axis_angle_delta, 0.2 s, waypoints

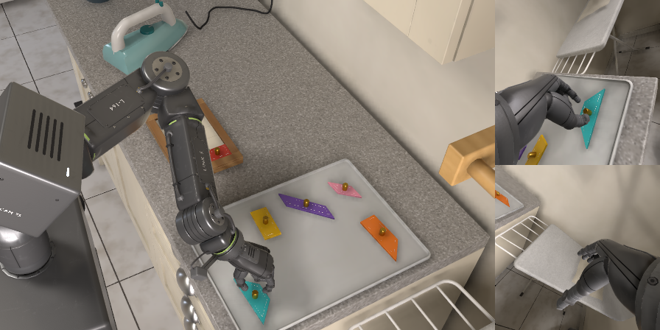R 460 -334 1184, 0 0 -100, 100 0 0, 81, tips 13 -10 103, 18 89 104, 3 90 105, -11 90 102, -24 88 86. L 390 41 959, 0 0 -100, -87 50 -1, 16, tips 13 -20 104, 12 -59 106, 6 -37 62, -8 -33 55, -18 -33 50. Base. Camera 159 -494 1937, 25 63 -73, 93 -37 0

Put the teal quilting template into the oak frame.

right position: 0.0 0.0 0.0; rotation: -0.89 -0.46 0.00 0.1
left position: 0.1 0.2 -1.8; gripper: 0.8; thumb: 0.0 -0.5 0.0; index: 0.1 0.6 0.0; middle: 0.0 0.0 -0.1; little: 0.1 0.1 0.0
base: 0.0 0.0 0.0
